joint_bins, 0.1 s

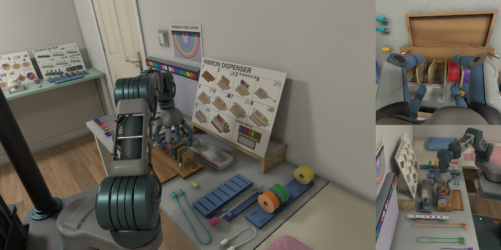R joints 47 -111 44 64 19 76 -12, 419 273 76, 3 -12 -99, 54 83 -8, 97, tips 0 -58 157, 58 0 158, 0 58 158, -58 0 157. Torso joints 497. Base. Camera 157 -544 605, 33 82 -46, 91 -41 -9

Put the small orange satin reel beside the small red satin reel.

124 132 120 131 136 133 124 156 128 128 128 128 128 128 128 128 128 128 128 128 128 128 128 128
